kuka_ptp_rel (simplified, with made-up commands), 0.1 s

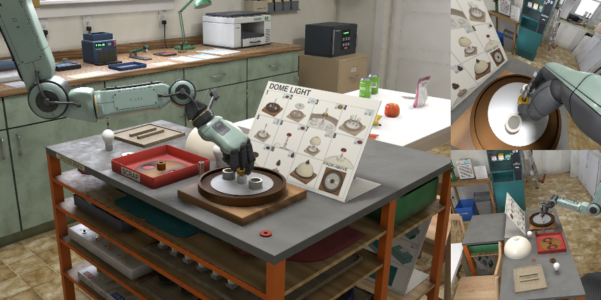R joints 12 8 88 -20 -59 62, 650 -158 92, 31 15 -94, 46 -89 0, 12, tips 19 34 148, 21 77 149, 8 55 75, -14 51 67. Torso joints 836. Base. Camera 147 -1456 606, 32 90 -31, 94 -33 -1

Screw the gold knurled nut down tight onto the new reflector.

PTP_REL {A1 -1.87, A2 0.96, A3 -1.32, A4 -4.16, A5 -3.27, A6 7.95}
GRIP(0.0)
